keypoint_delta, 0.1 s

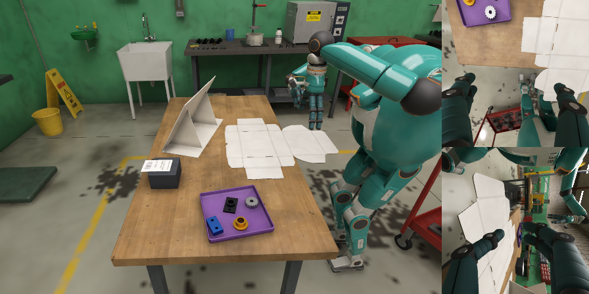R 426 562 1325, 2 23 -97, 1 -97 -23, 31, tips 0 -27 145, 12 21 146, -12 21 146. L 294 391 805, 0 100 0, -3 0 100, 126, tips 0 75 145, 12 -74 147, -12 -74 147. Base. Camera 1495, -1 54 84, 100 2 0

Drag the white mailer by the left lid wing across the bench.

R503549519500469486500458501t500500501i500504501m500504501 L500499500 B500500500
